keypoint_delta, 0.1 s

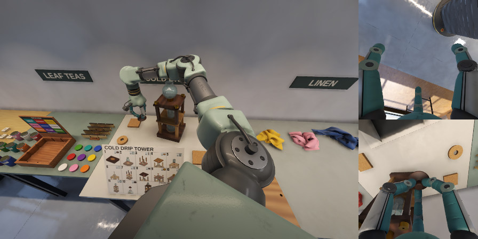R -223 470 534, 1 100 -1, -64 1 77, 15, tips 0 -14 146, 15 9 146, -13 7 146. L -354 326 -495, 0 100 0, 55 0 84, 142, tips 0 82 147, 71 -41 147, -71 -41 147. Base. Head -57 43. Camera 776, 0 69 73, 100 0 0

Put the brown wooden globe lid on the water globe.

R489430528495499514509499488t500504498i496497498m504497498 L500500500 B500500500
